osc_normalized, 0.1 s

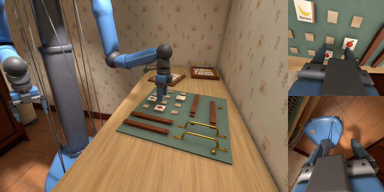R 159 -210 836, 0 0 -100, 0 -100 0, 94. L 427 340 865, 0 1 -100, 45 -89 -1, 60. Base. Camera 945 -206 1233, -69 57 -44, 63 77 0

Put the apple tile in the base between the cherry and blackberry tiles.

[0.000, 0.000, 0.000, 0.000, 0.000, 0.000, -1.00, 0.050, -0.069, 0.000, 0.000, -0.001, 0.005, -0.28, 0.000, 0.000, 0.000]
